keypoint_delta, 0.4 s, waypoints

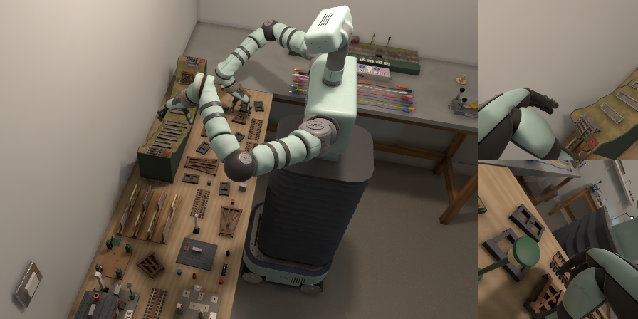R 100 1360 1423, -6 97 -22, 97 0 -25, 43, tips 13 1 105, 13 77 105, 5 36 62. L -144 1068 1065, 0 100 0, 98 0 -17, 81, tips 13 10 103, 18 -89 104, 3 -90 105. Base. Camera 1394, 5 76 64, 100 -7 0

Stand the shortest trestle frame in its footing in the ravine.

R501520501495500501504500498t500500500m500500499 L500500500 B500500500
